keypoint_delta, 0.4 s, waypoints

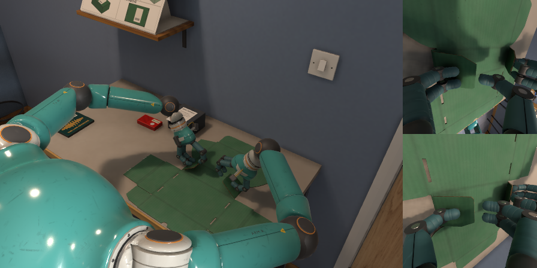R 105 830 832, -43 84 33, -68 -54 50, 36, tips 0 -25 128, 12 28 130, -12 28 130. L 2 832 911, 43 84 -33, 67 -54 -51, 30, tips 0 23 130, 12 -25 130, -12 -22 130. Base. Camera 871, 1 61 79, 100 -2 0

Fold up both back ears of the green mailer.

R485519509511503493521521485t500505499i500494499m500494499 L513519487469527523499497501t500487494i500514496m500513495 B500500500
